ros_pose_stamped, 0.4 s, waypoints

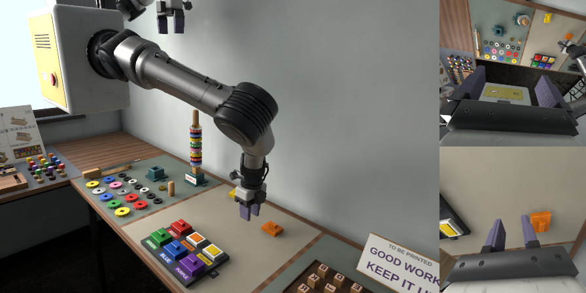R 319 -448 72, 0 0 -100, 100 -3 0, 32. L 340 0 638, 0 0 -100, 0 -100 0, 94. Base. Camera -303 -949 583, 65 68 -34, 73 -69 2
right_pose: {position: {x: 0.3187, y: -0.4482, z: 0.0718}, orientation: {x: -0.717, y: -0.697, z: -0.002, w: 0.000}}
right_gripper: {position: 0.0320}
left_pose: {position: {x: 0.3401, y: 0.0001, z: 0.6381}, orientation: {x: 1.000, y: 0.000, z: 0.000, w: 0.000}}
left_gripper: {position: 0.0940}
base: {forward: 0.0000, left: 0.0000, turn_left: 0.000}

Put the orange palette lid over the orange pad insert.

right_pose: {position: {x: 0.3780, y: -0.4985, z: 0.0617}, orientation: {x: -0.719, y: -0.695, z: -0.002, w: 0.000}}
left_pose: {position: {x: 0.3406, y: 0.0002, z: 0.6384}, orientation: {x: 1.000, y: 0.000, z: 0.000, w: 0.000}}
